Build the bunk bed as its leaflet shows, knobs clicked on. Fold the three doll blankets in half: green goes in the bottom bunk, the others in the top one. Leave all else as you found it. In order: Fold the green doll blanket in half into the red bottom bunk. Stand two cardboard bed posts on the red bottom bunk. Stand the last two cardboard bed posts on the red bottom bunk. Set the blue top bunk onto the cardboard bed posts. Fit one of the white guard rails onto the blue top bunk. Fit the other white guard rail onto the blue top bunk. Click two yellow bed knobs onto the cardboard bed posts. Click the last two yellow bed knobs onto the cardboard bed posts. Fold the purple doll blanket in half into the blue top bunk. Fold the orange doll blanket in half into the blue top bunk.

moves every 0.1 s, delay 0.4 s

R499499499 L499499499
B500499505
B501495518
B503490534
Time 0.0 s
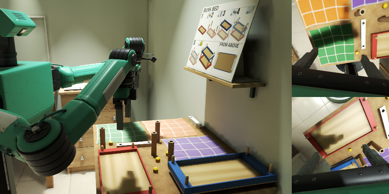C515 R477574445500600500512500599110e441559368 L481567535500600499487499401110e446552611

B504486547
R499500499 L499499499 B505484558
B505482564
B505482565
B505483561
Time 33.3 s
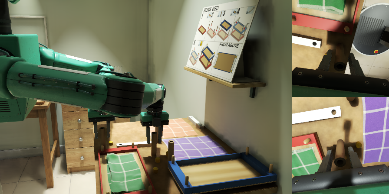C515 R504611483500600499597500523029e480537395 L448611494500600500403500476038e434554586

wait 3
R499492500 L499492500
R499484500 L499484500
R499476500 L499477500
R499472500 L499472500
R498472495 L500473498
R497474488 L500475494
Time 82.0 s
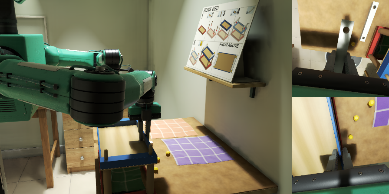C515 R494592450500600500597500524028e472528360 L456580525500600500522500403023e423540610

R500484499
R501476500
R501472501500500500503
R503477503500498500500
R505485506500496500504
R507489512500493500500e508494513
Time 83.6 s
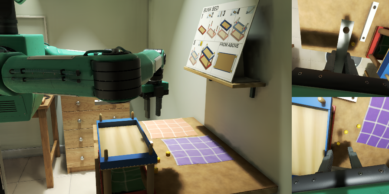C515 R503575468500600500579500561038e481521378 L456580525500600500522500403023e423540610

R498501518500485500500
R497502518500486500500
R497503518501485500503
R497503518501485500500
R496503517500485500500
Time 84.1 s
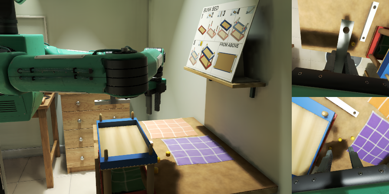C515 R502575479500600500558500582041e484521388 L456580525500600500522500403023e423540610

R496505517500485499500
R497506516500486499500
R496506515500487500500
R496506515500487500500
R497507514500487500500
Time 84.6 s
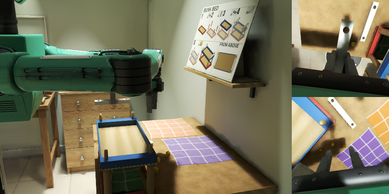C515 R501577489500600500532500595044e486523398 L456580525500600500522500403023e423540610

R497507513501488500500
R496509513501488500500
R495514511500489500500
R492523510500489500500
R490532509500489499500
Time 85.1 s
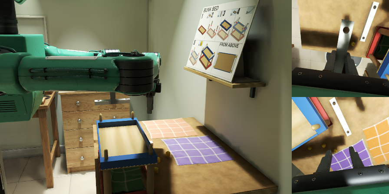C515 R500582498500600500506500600044e487525406 L456580525500600500522500403023e423540610

R490538507500491499500e499518509
R492539505501494500500e499518508
R496536502501497500500
R498530499
R499521499
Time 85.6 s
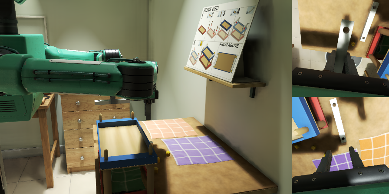C515 R496595504500600500485500599044e487532412 L456580525500600500522500403023e423540610

R499516499
R499508500
hold
hold
hold
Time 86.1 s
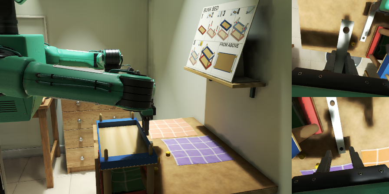C515 R495612505500600500481500598044e486540413 L456580525500600500522500403023e423540610

hold
hold
R500499498
hold
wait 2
R499502500499500502500
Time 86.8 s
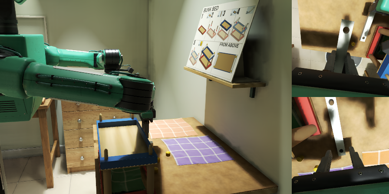C515 R495613505500600500481500598044e486540413 L456580525500600500522500403023e423540610

R499505500499500504500
R498509500499500506500
R498512499499500506500
R499514499499500504500
R499514499499500502497
R499514500
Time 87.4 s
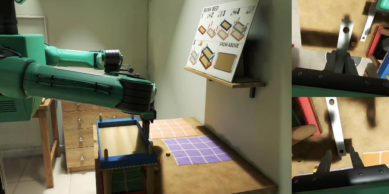C515 R495615505496600499481500598044e486542415 L456580525500600500522500403023e423540610

R499513500
R499510499
R499506498
R499503499
hold
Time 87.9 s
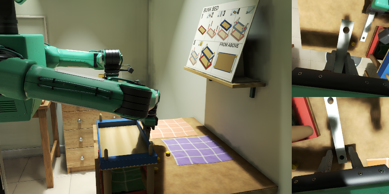C515 R495623505490599497481501598041e485547417 L456580525500600500522500403023e423540610

hold
hold
R500499499500500500460
hold
hold
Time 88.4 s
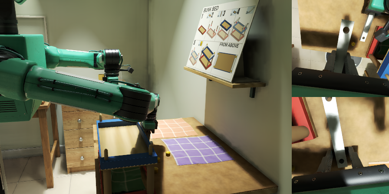C515 R495626505490599497481501598041e485548417 L456580525500600500522500403023e423540610

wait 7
R499492499
R500484499
R501477499
R501472500
R501465500
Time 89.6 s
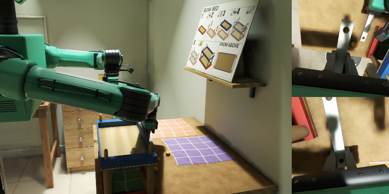C515 R495625505490599497481501598023e485548417 L456580525500600500522500403023e423540610

R500462499
R501459500 L499498499
R501457500 L499497499
R501456499 L499497499
R500457499 L499497499
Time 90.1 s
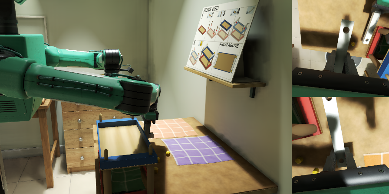C515 R496610505491600498481501598023e486539415 L456580525500600500522500403023e423540610

R500460499 L499496499
R500464499 L499495499
R500471498 L499495499
R500476494 L500494498
R499480483501498500500 L501493494
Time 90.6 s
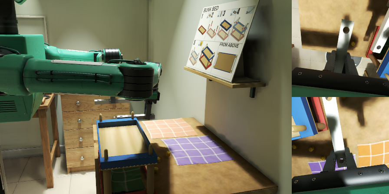C515 R496587505490600498481501598023e487528414 L456579525500600500522500403023e423539610

R499483471 L501491489
R498487460501498501500 L502491485
R497489455500497501500 L503492484e512487491
R497493457 L503494485e511481492
R497496460 L502496486e511489489
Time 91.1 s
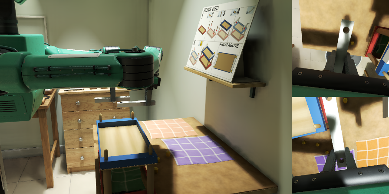C515 R496573500491600498479500598023e487522406 L456576524500600500522500403023e426538608

R496499462 L502498486e511498488
R494500462 L502499486e510499490
R493500462e487500464 L502498486
R493499462 L502497485
R492499462 L502498484500499500500
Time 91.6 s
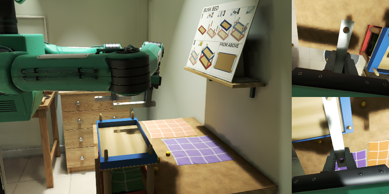C515 R496569477490599498476499597023e483521384 L458573516500600500522500403023e432532602

R492500462 L503499485
R493500462 L503499485
R494500463 L503499484499500500500
R495500463 L503499483
R496501464 L502499483
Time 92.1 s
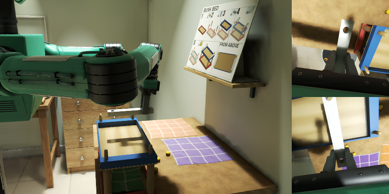C515 R493570456490599498476499597023e474521364 L460572507500600500523501403023e438531595

R499501464e478501473 L503499483
R501501464e478498476 L503499482
R504503465 L503500481
R506504466 L503501481
R506506469 L504503481
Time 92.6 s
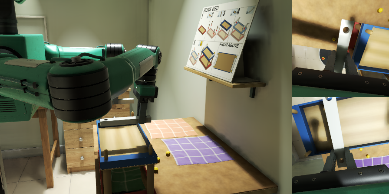C515 R491571435490599499476499597023e462523347 L462572498499600500523500403023e444531587

R504508473 L503506482
R503507479 L502505486
R502504486 L501503490
R501501493 L500501496
hold
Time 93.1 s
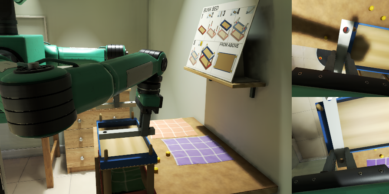C515 R494574416490599499476499597023e451524336 L465573487499600500523500403023e449532576

hold
hold
hold
hold
R498499502 L499499500500499500500
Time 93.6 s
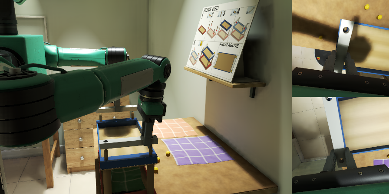C515 R496576410490599498476499597023e449525334 L466575483499600500523500403023e450533574

R498499503
hold
hold
L498499501
hold
R498500500 L499501501
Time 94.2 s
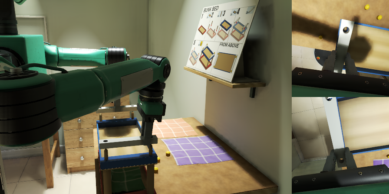C515 R496576411490599498476499597023e449525334 L466575483499600500524500403023e451533574

R498502500 L499503502500501500500
R499503501 L499504502
R499503501 L498505501
R499503501 L498505501
R498503500 L499504501
R498503500 L499504501
R499504501 L499505501
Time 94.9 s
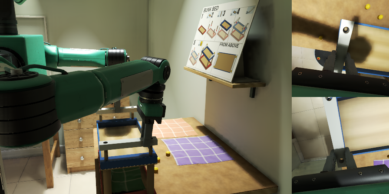C515 R496578411490599498476499597023e449525334 L466577483499600500523500403023e450534574

R499504501 L499505501
R499504501 L499504501
R499504501 L498504501
R499504501 L498505501
R498504501 L499505501
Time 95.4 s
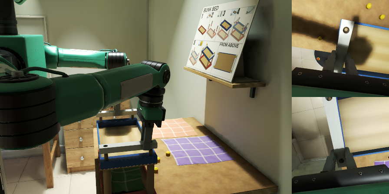C515 R495580411490599498476499597023e449526334 L466580483499600500523500403023e450536574

R498504501 L499504501
R499504500 L499504501
R499504500 L499504501
R499504501 L498504501
R499505501 L498505501
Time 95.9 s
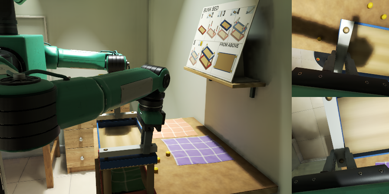C515 R495583411490599498476499597023e449527334 L466583483499600500523500403023e450538574

R499504501 L499504501
R499499501 L499499501
hold
R499499500
hold
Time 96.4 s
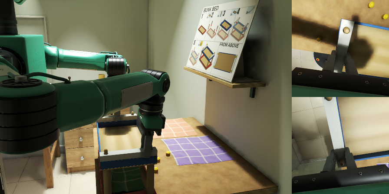C515 R495586411490599498477499597023e449528334 L466585483499600499523500403023e450539575

hold
hold
R498499501499500500517 L499499501500500500517
hold
R499498501
hold
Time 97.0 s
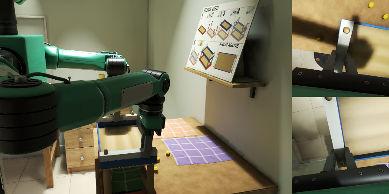C515 R496586411490599498476499597023e449528334 L466585483499600500523500403023e450539574

hold
hold
R499489500500501499500 L499489500
R499480500500502499500 L499479500
R498474500500504500500 L498474500
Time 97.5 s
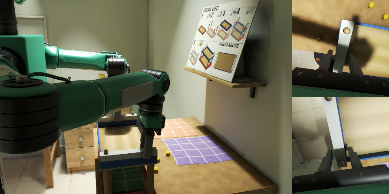C515 R495586411490599498476500597040e449528334 L466585483499600500523500403040e450539575

R498474501499505500500 L498474501500500499500
R500482502499507500500 L498483502
R501493503499509500500
R502498504499510500500 L498500503
R503498505498511500500 L497500504
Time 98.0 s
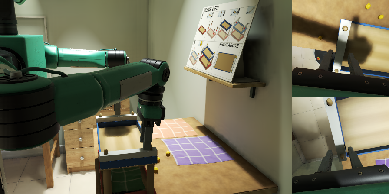C515 R495576410490600498482500598040e449525334 L466575483500600500523500403040e450533574

R503498507498512500500 L496499505
R504498508498513499500 L496499507
R506498509498513499500 L496500508
R507498510498514500500 L496500508
R506498512498515500500e512496511 L496500508
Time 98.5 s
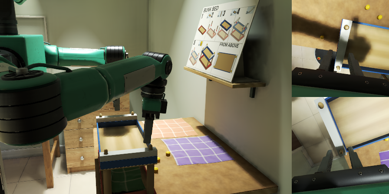C515 R497574413490599497502503600040e451525336 L465573485500600500523500403040e450533575

R507499512498516500500 L496499509
R508498513498517500500 L495499510
R507499514498517500500 L495500510
R507499514498517500500 L495500510
R508499514498517500500 L495499510
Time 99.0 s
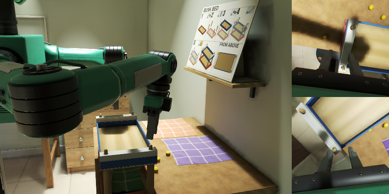C515 R501573418489599496530507595040e457524341 L463574489500600500523500403040e448533579

R508498515498518500500 L495499510
R508498515497518500500 L496500510
R507499515497518500500 L495500510
R507499515498518500500 L495500510
R507499515498518500500e511495515 L496499510
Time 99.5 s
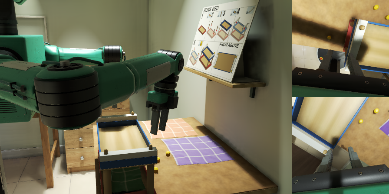C515 R506573426487599497560511579040e464524349 L461574494500600500523500403040e445534585

R506498514497517500500e511496515 L496499509
R505498515497517499500e510500514 L495500508
R504499514497517500500e510499515 L495500507
R504499513498517500500 L496500506
R503498513498517500500 L497499506
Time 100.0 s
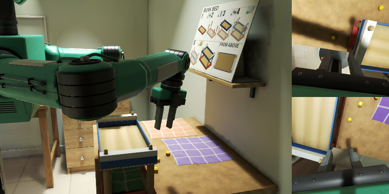C515 R511573434485599496583515553040e470522356 L459574499500600500523500403040e442534589

R501499512497516500500 L497500505
R501499511497515500500 L497500504
R501500511497516500500 L497501503
R500501512497516500500 L497501503
R499502513497516500500 L497502503
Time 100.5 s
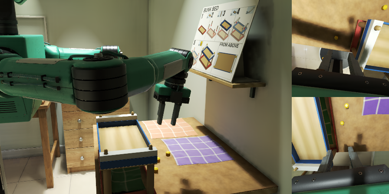C515 R513573441483599496596517523040e474522363 L458574502500600500523500403040e440534592

R499502512497516500500 L497503503
R500502513496517500500 L497503503
R500503513496517500500 L497504503
R499504513496517500500 L497505503
R499505512496517500500 L497506503
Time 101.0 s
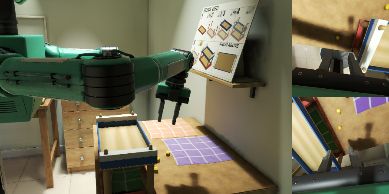C515 R513574447482598496598518491040e477522369 L457576504500600500523500403040e439535594

R499506513496517500500e506499514 L497506503
R499507513496516500500 L497507503
R499506512496516500500 L497507502
R499508512496517500500 L497508502
R499509512496516500500 L498509502
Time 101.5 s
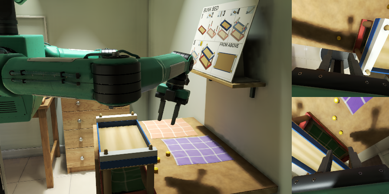C515 R514577454479598494589516458040e480522375 L456579505500600500523500403040e438537595

R498509512497515500500 L498509502
R498510511497515499500 L497510502
R498511511496515500500 L497511501
R498511510496515500500 L498511501
R498512509497514499500 L498512501e498503502
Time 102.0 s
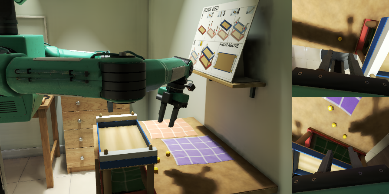C515 R514582461477597494571513431040e482523382 L455584506500600500523500403040e436540597

R498513509497513499500 L498513501e498504501
R498513508497512500500 L499513501
R498514507498511500500 L499514501
R498516506498511499500 L499515500
R496522505497510499500 L498521499
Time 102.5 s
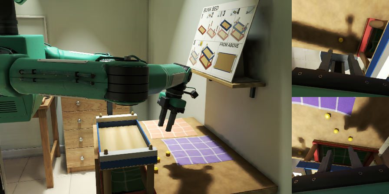C515 R513589467476597494549507413040e484526387 L455591507500600500523500403040e435543597

R493528503498509499500 L499527499
R491533502499508499500e500513503 L500532499
R490535501499507499500 L500533498
R491529500499505500500 L499528499
R493520500499503500500 L499519499
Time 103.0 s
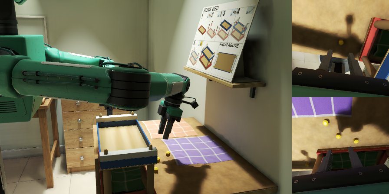C515 R512601470475597494531502405040e484532390 L455603507500600500524500403040e433550597

R496510500 L499509499
hold
L499499500
R499499500
hold
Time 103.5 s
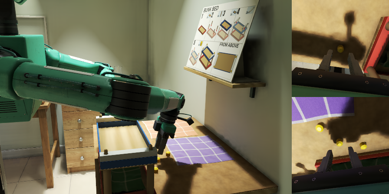C515 R508615470475597494523500403040e484537391 L455616507500600500524500403040e432557596

hold
hold
R499499499
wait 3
R499503500 L499503500
R499506500 L499507500
R498510500 L500510500
R498513500500500500496 L500513500500500499496
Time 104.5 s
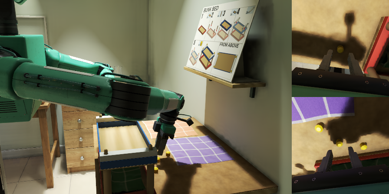C515 R508615470475597494523500403040e484537391 L455616507500600500524500403040e431557596

R499514500 L499514500
R499513500 L498514500e499504499
R499511500500500500500 L499511500
R499508500 L499507500
R499504500 L499504500
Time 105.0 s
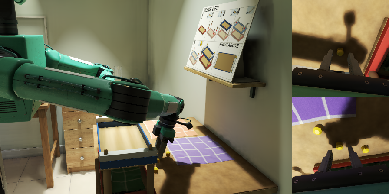C515 R508620470475597494523500403036e484541392 L455621507501600500524500403036e430560596

hold
hold
hold
hold
hold
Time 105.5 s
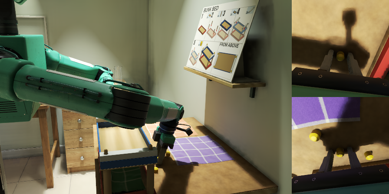C515 R508625470475597494523500403036e484543393 L455626507501600500524500403036e430561595

L500499500
hold
hold
hold
R499499500500500500464 L499499499500500500464
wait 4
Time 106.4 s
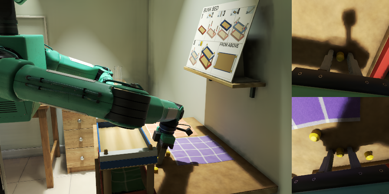C515 R508625470475597494523500403036e484543393 L455626507501600500524500403034e430561595

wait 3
R501491500 L499493500
R503482501 L499485501
R504472501 L499477501
R504466501 L499471500
R503461500 L500465499
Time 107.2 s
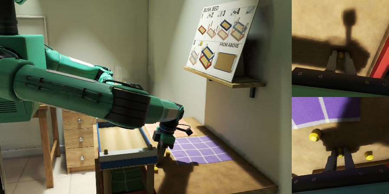C515 R508624470475597494523500403018e484542392 L455625506501600500524500403018e430561595

R501458500 L500461500
R499455499 L499459499e507477502
R497455497 L498456498e508475500
R495454491 L497453496e509476497
R492453485 L496452493500500501500e510476495
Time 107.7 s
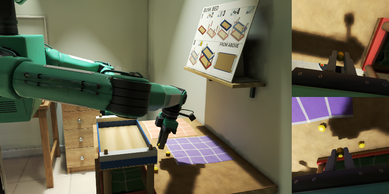C515 R510605470475597494523500403018e484533390 L455608507501600500524500403018e433553597

R489457481 L495455491
R487464478 L494461490
R485475476 L495472489
R483484475 L496481487
R480488471 L496487485
